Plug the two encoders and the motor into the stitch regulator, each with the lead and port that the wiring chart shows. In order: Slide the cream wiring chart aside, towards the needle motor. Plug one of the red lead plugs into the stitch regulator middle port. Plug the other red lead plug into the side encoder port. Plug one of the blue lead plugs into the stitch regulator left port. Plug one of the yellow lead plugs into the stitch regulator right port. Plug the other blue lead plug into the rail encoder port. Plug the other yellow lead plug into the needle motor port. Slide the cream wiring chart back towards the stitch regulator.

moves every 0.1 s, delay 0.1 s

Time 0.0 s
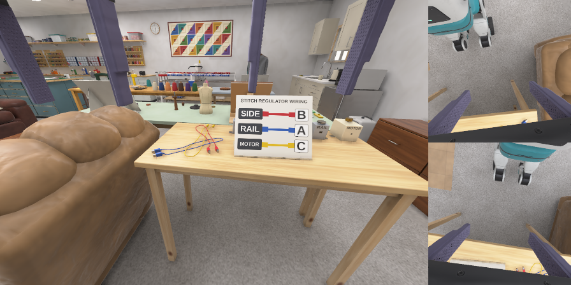C528 R530514316500600500401500515128e562482257 L447517312500600500401500514128e401485264 E508527

hold
R500498500 L500498500
R500494500e500494500 L500494500e500494500
R500488500e501486500 L500488500e499487500
R500482500e501480500 L500482500e499481500
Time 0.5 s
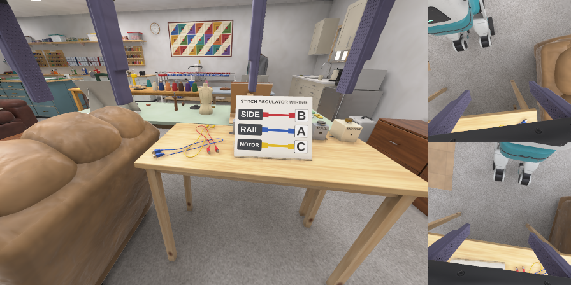C528 R530513315500600500401500514128e562483257 L447517312500600500401500514128e401486264 E508527

R500477500e498479501 L500477500e501478500
R500472500e491477498 L500472500e504477500
R500475500e494478498 L500475500e502478500
R500479500e500479500 L500479500e500479500
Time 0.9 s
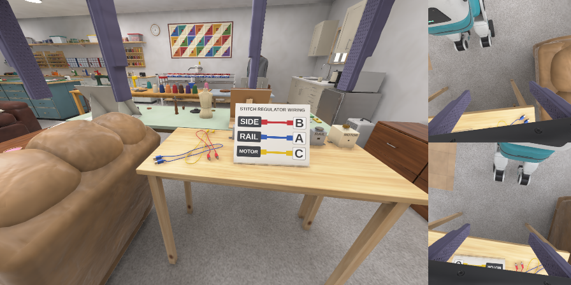C528 R531512316500600500401500515128e560483257 L447515312500600500401500514128e402486264 E508527

R500481500e502480501 L500481500e499480500
R500480500e500479500 L500480500e500480500
R500479500e499479499 L500479500e500480500
R500479500e499479500 L500479500e500479500
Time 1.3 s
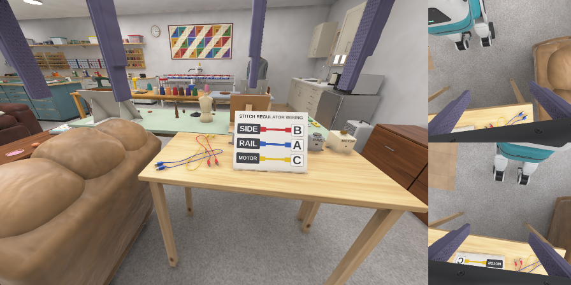C528 R531512316500600500401500515128e560483257 L447515312500600500401500514128e402486264 E508527

R500480500e501480500 L500480500e500479500
R500481500e502480501 L500481500e500480500
R500480500e501480500 L500480500e500480500
R500479500e499479499 L500479500e500479500
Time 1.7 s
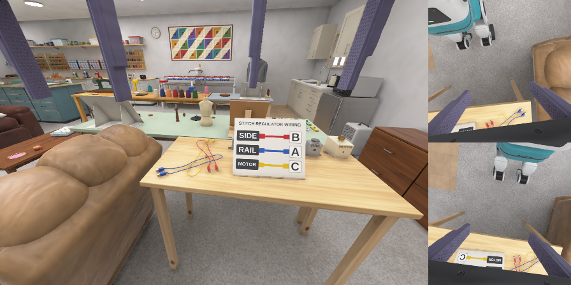C528 R530512316500600500401500515128e560483257 L447515312500600500401500515128e402486264 E508527

R500480500e501480500 L500480500e500479500
R500481500e503481501 L500481500e499480500
R500484500e506481501 L500484500e497481500
R500489500e506484500 L500490500e497485500
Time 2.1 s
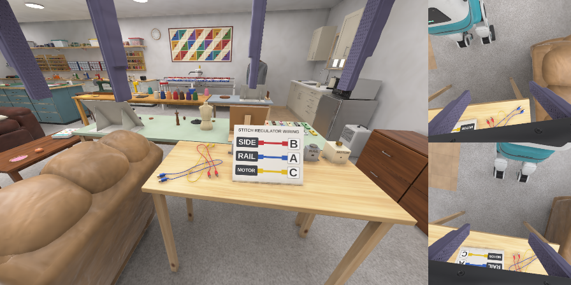C528 R530513315500600500401500515128e561482258 L447516311500600500401500514128e402485264 E508527

Re503492499 L500496500
hold
hold
hold
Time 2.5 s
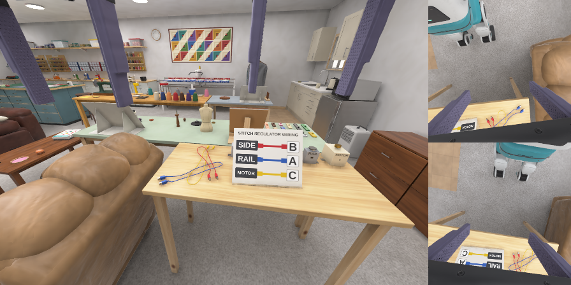C528 R531514316500600500401500515128e562482257 L447517312500600500401500514128e401485264 E508527

hold
R500500500500500500460 L482504489504499504460
R501501500500500500460 L463509478508499507460
R501501499500500500460 L453511472510499508460
R501501499 L452511473510499509500e463517463
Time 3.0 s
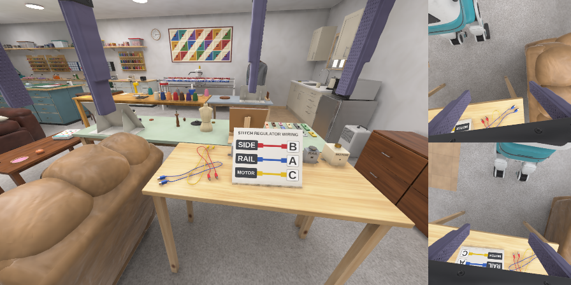C528 R531514316500600500401500515125e563482257 L437520306494599508401493513128e389489254 E508527

R503502500501500500460 L453512474510499509460e467519459
R504503500501500500460 L452512475510498508460e469523456
R504503499501500500467 L452513476511498507460e471528456
R504504499 L453514479511498507500e474533457
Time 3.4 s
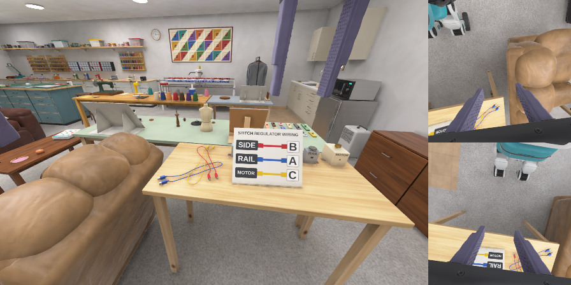C528 R532515315500600501401499514043e565481256 L416525295482595525403479509049e374500236 E508527

R506506500 L459514487512498504500e477537467
R509508500501499500500 L465514494512497501500e478542477
R511511499 L471516503512496498500e482542484
R518517498502499500500 L483521521513494492500e485540492
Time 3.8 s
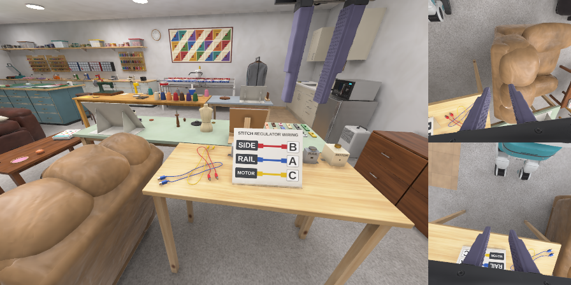C528 R535518315500600502401500514040e571481254 L399532290478588542403476501040e364519225 E508527

R525524497503499499500 L497525538512493485500e490531498
R532530497503499499500e542508487 L511528546506496481500e495517503
R534531497503499500500e545514490 L518529544499499481500e496510515
R528526498503499500500 L522525533494501486500
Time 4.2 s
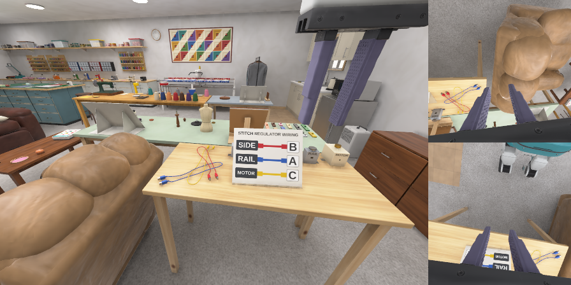C528 R547529314501600506401500512040e588484248 L400543306495585552400499493040e361528228 E508527

R520520498503499500500 L523520523491503491500
R518517497502499499500e524513496 L523518518490503493500
R519517497502499499500e525516497 L527517515489504494500
R521519498502499500500e523514494 L532516513488505496500
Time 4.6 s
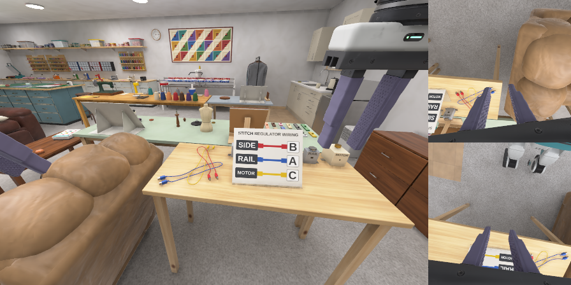C528 R555537313501599510401500511040e596488246 L409552315508591541401511496040e362524235 E508527

R521520498502499500500e521512490 L536515511487505497500
R527526497503499500500e528521491 L541514508488506500500
R534532497504498500500e535531488 L547512505489507504500
R539537496504498500500 L539505506491508508500
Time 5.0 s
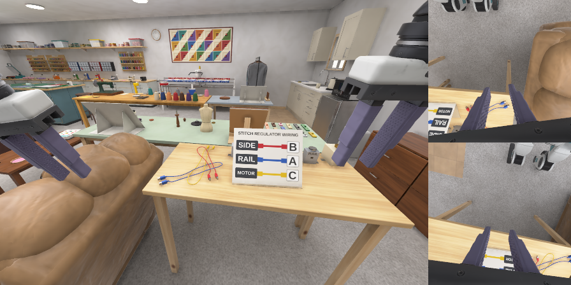C528 R565547311501599514400500509040e607496242 L424558319513597522401513501040e372505245 E508527

R539537495504498500500 L522497510495507511500e535472529
R533532496503498499500e527534485 L504499517500504510500e519490524
R526525497503499499500e521530489 L493507524503500506500e505504519
R517517498 L492517524506497501500e491515514
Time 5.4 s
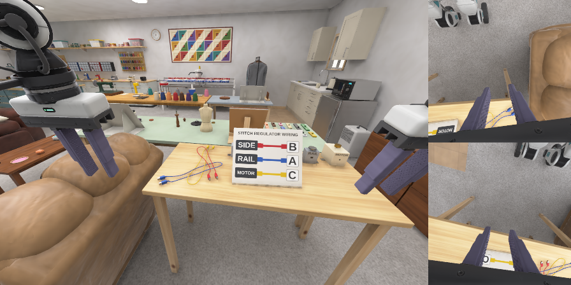C528 R582564309501598521400500506040e623514233 L434560325498599514400497509040e386494259 E508527

R509509499 L498524517508496496500e484519505
R504503499 L501519508506497496500
L500508503
R501500500501500500500
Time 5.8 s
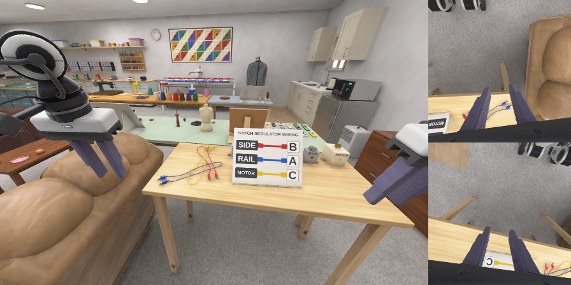C528 R586567309501598522400500506040e625516232 L433567331500598522400499505040e382499261 E508527

hold
hold
hold
hold
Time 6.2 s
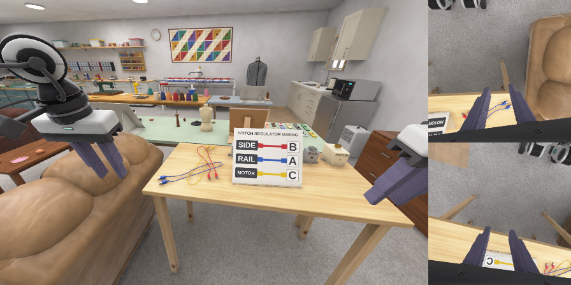C528 R586567309501597523400500506040e625516231 L433568331500598522400499504040e382499261 E508527

E500504
E498523
E496551
E494574
E494576
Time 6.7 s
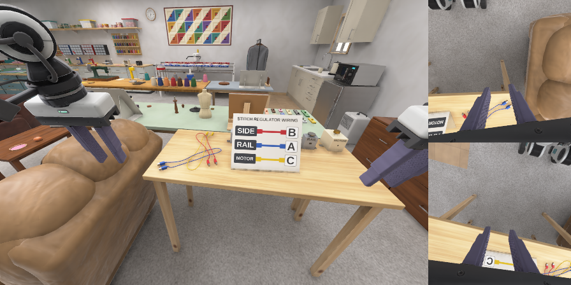C535 R586565310501597523400500505040e625514233 L432565331500598522400499503040e382496260 E507534

E496556
hold
hold
hold
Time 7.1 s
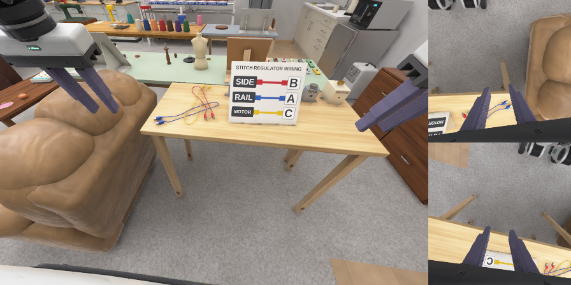C548 R584560313501597523400500503040e625509237 L430560331500598522400499502040e381491259 E506548

hold
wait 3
B505500494
B515500482
R501501501 B527499467
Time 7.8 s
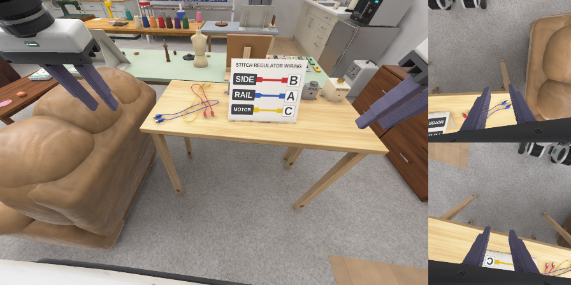C548 R584560314501597523400500503040e625509237 L430560331500597522400500502040e382491262 E506548

R502502502499500500500 L502501503 B537498453
L502501502500500500500 B546498442
R501501500 L502500501 B553497434
B556496429
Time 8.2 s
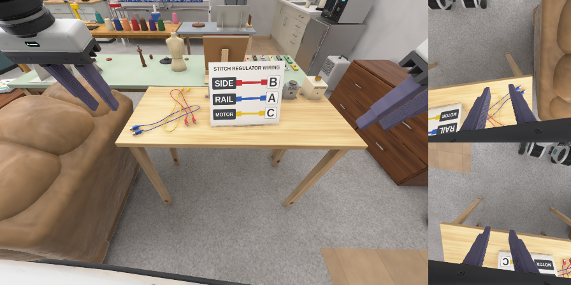C549 R584560313501597523400500503040e625509237 L430560331500597523400500502040e381491259 E506548

B557496428
B555497431
B550497437
B543497445
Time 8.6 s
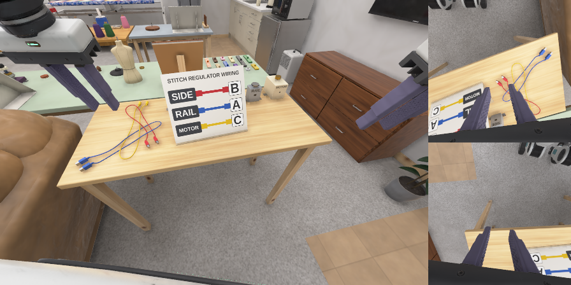C549 R584560313501597522400500503040e625509236 L430560331500597522400499502040e381491259 E506548

B534498457
B522499471
R499499499 B510500486
R498498499 L498499497 B506500502
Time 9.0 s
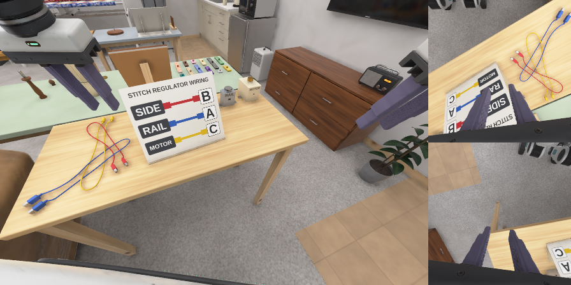C549 R584560313500598522400500503040e625509236 L430560331500598522400499502040e381491259 E506548

B513501517
B525501532
R499502504 L499502504 B538501546
L498502502 B547502557
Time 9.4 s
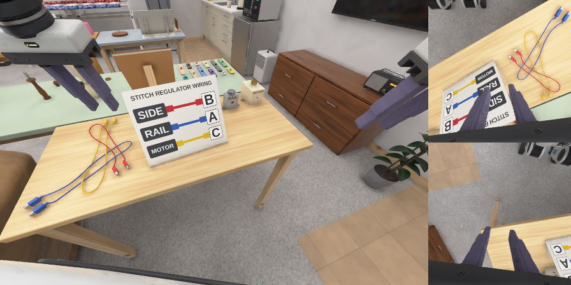C548 R584560314501597523400500503040e624509243 L430560331500597523400499502040e380491259 E506548

B554503565
R499500501 B558504570
B559504572
R499500501 B556504570
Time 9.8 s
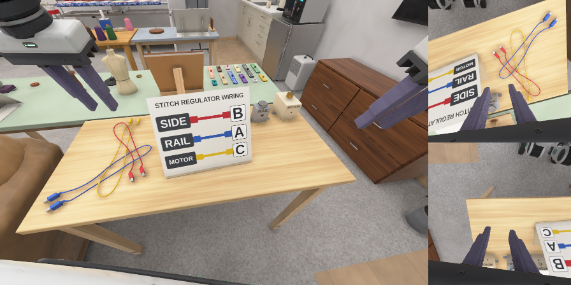C549 R584560314501597522400500503040e624508238 L430560331500597523400500502040e381492259 E506548

B551503564
B544502555
B536502544
R501500498 B525501531
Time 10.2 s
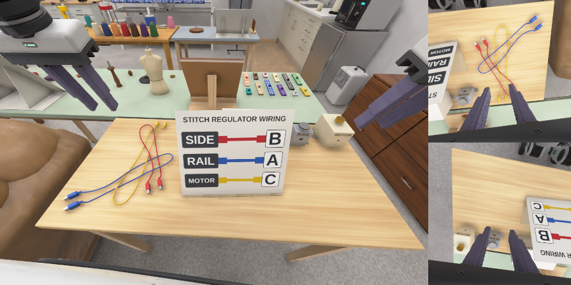C549 R584560314501598522400500503040e624508241 L430560331500597522400500502040e380492258 E506548

L500499499 B512500516
R501499497 L502498499
L502498498
hold
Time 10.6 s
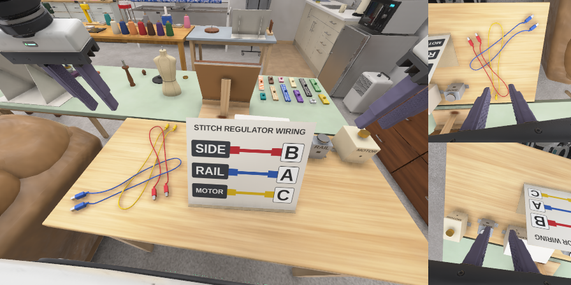C549 R584560313501598522400500503040e625509237 L430560331500597522400500502040e381491259 E506548

R500500501
hold
hold
R499500500499501500504
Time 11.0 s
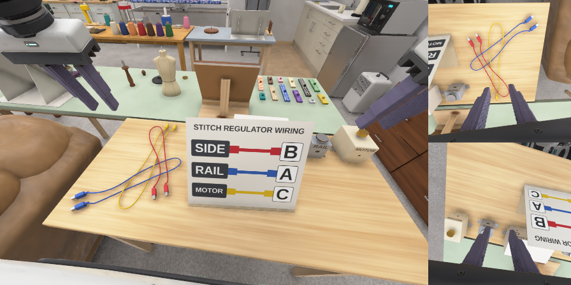C549 R584560313501597522400500503040e625509237 L430560331500597522400500502040e381491259 E506548

R493501502496507498500
R487502504492514496500
R482502505489519495500
R478501504487522496500
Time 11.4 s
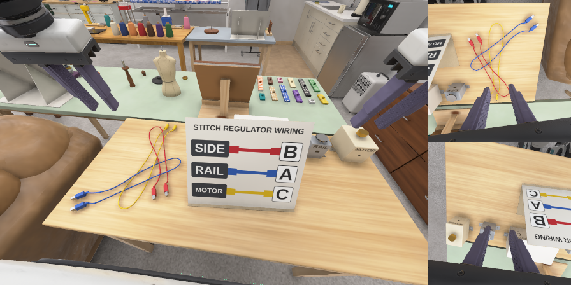C549 R581560314505599516401503513044e620504243 L430560331500597523400500502040e381491259 E506548

R474500503486523497500
R470500502486522498500e461483536
R463499501487522499500e459487534
R457497500487523500500e460494532
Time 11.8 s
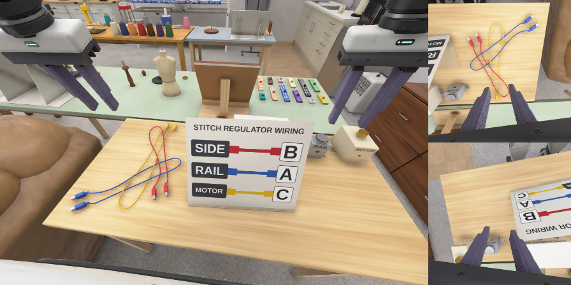C549 R568561316512599489413516547044e600494263 L430560331500597523400499502040e381491259 E506548

R453497501487523501500e460500531
R450497502487523502500e462504529
R450497503488523503500e465508527
R452497505488523504500e469512523
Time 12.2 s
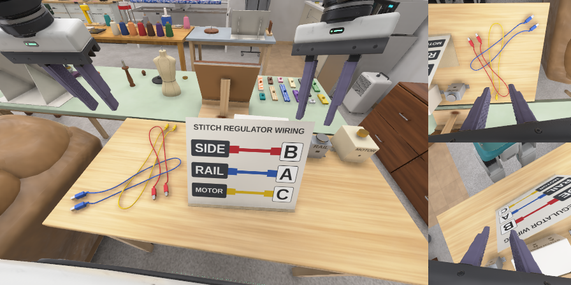C549 R550559316504595469431525568044e587494274 L430560331500597523400499502040e381491259 E506548

R456498508489523505500e474515521
R460500511489523506500e479517518
R465501513490524507500
R470502516490524507500
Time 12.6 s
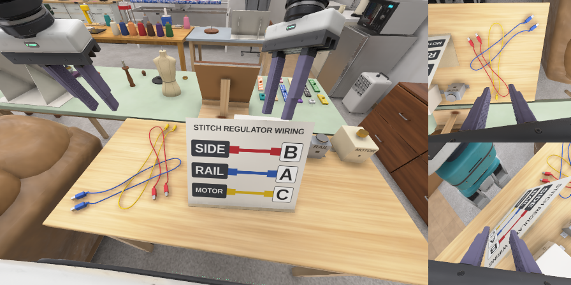C549 R528559321481587454459536584044e573503285 L430560331500597523400500502040e381491259 E506548

R473503518491524508500
R475504519492524509500
R475506518493524509500
R475509516493523508500
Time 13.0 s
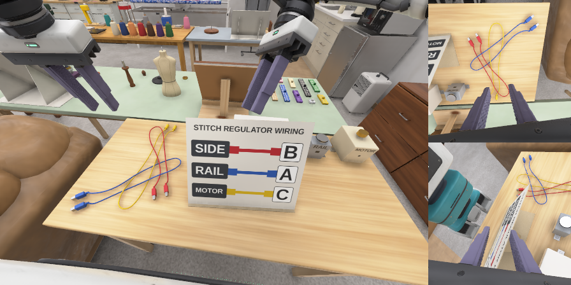C549 R517560328454576454486545588044e574511289 L430560331500597523400500502040e381491259 E506548

R475512511495519507500
R476513506497514506500e513503496
R486508502498508504500
R496503500
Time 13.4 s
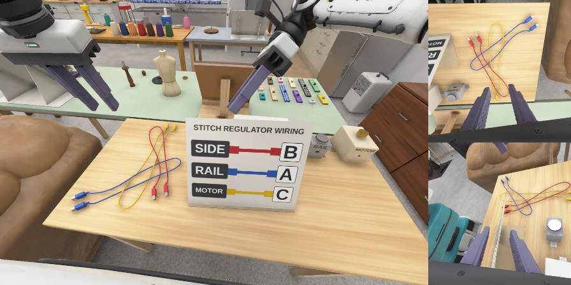C549 R507564332438568462503550586044e578513289 L430560331500597522400500502040e381491259 E506548

hold
R500500500
R499501500
R493507496
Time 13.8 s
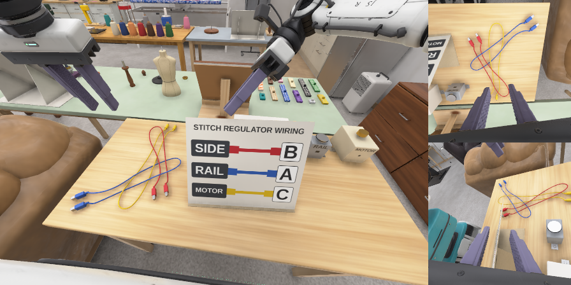C549 R506565333436567463504551586044e578513289 L430560331500597523400500502040e381491259 E506548

R487514492
R485516491
R486515492
R489512494
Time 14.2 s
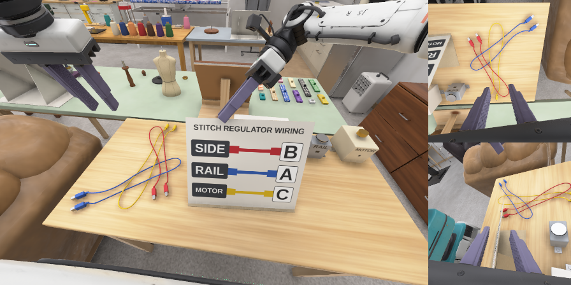C549 R501570330436567463504551586044e579514289 L430560331500597523400500502040e381491259 E506548

R492509495
R496505497
hold
hold
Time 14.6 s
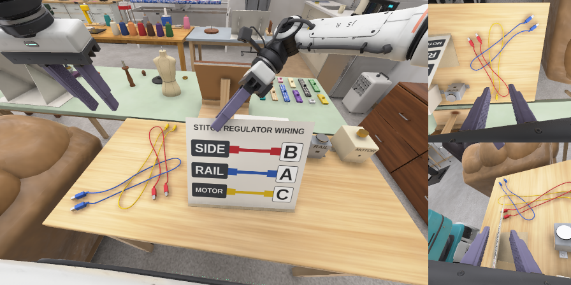C549 R498574328436567463504551586044e579515289 L430560331500597523400500502040e381491259 E506548

R500500500500500500460
R500500500500500500460
R500500500500500500460
hold
R500499500500500500477
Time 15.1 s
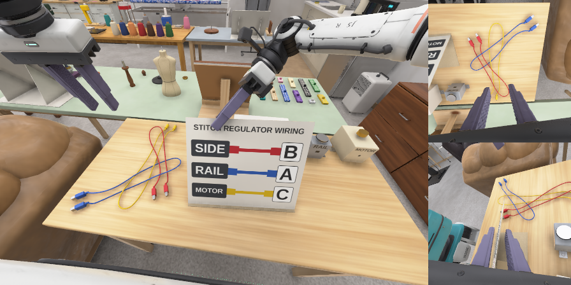C549 R498574328436567463504551586013e579515289 L430560331500597523400500502040e381491259 E506548

hold
hold
hold
R501500499
R509500496
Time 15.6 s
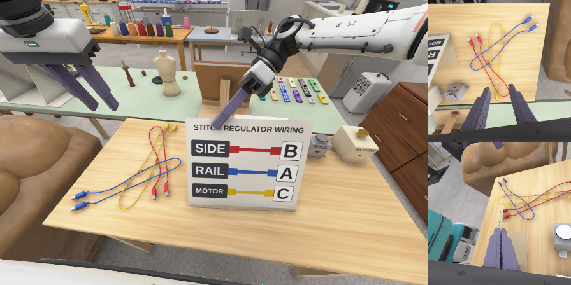C549 R498574328436568463505551586002e579515289 L430560331500597523400500502040e381491259 E506548

R520499493500501500500
R534499488e530493485
R544499483499501500500e535491480
R549499480499501500500
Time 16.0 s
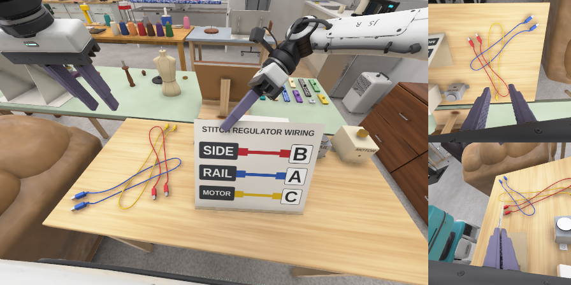C549 R506574325436568465506550586001e587513285 L430560331500597522400500502040e381491259 E506548

R551500479499501500500e543504473
R552500479e542508471
R552499479499501500500
R552499479e536512468
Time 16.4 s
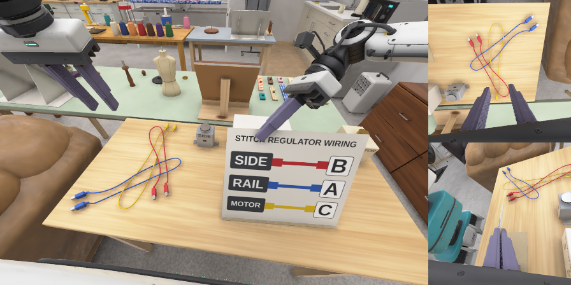C549 R528574316435568466507550586001e605513273 L430560331500597522400500502040e381491259 E506548

R553500479499501500500
R553500480499501500500
R552500479499501500500
R549500480499501500500
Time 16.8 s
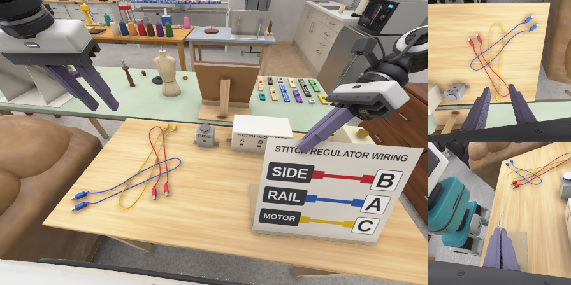C549 R551574306434568468509550586001e619518258 L430560331500597522400500502040e381491259 E506548

R546500482499501500500e515508473
R540500485e510504478
R532500487
R524501491499500500500
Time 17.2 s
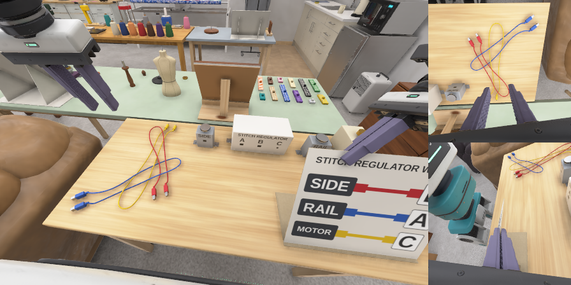C549 R572574298434568469511550586001e627522244 L430560331500597522400500502040e381491259 E506548

R516501494
R508500497
hold
hold
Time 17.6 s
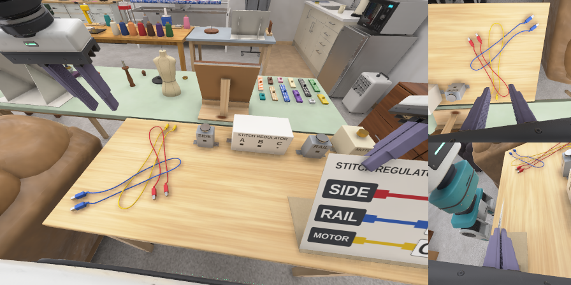C549 R578574295434568469511550586001e628523242 L430560331500597523400500502040e381491259 E506548

R500500500
R500500500500501501538
hold
hold
hold
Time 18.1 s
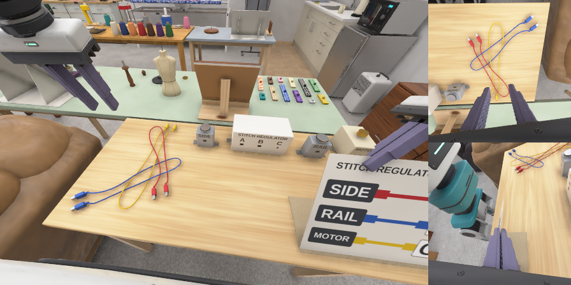C549 R578574295434568469512550586001e628523241 L430560331500597523400500502040e381491259 E506548

hold
hold
R501499500
R508492504
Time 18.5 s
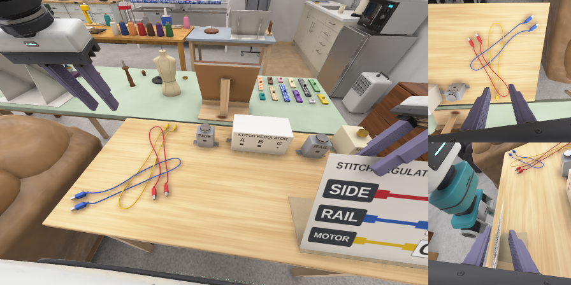C549 R578574295433567469511550586039e628523241 L430560331500597523400500502040e381491259 E506548

R516484508
R520479510
R520479509
R512487506
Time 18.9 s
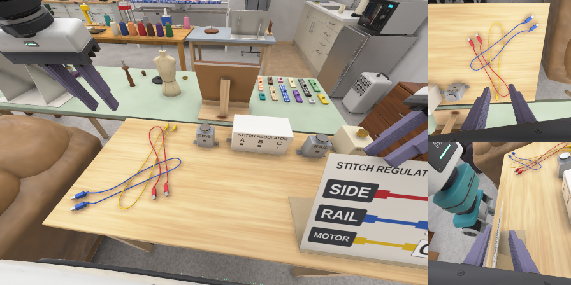C549 R584568298433567469511550586039e627522244 L430560331500597523400500502040e381491259 E506548

R504496502
hold
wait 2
L498500500500499500500
L494500499500498499500
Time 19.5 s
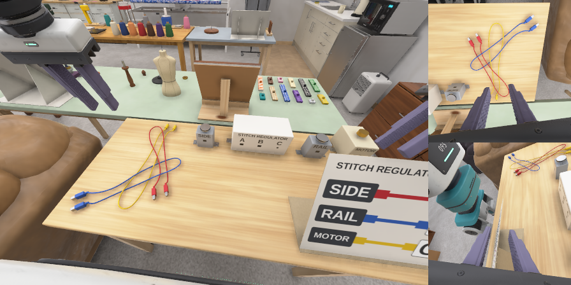C549 R587565299433567469511550586039e626521245 L430560331500597523400500502040e381491259 E506548

L490500499500496499500
L486500498500494498500e494502490
L483500497501493497500e492503487
L481501495501492497500e489507485
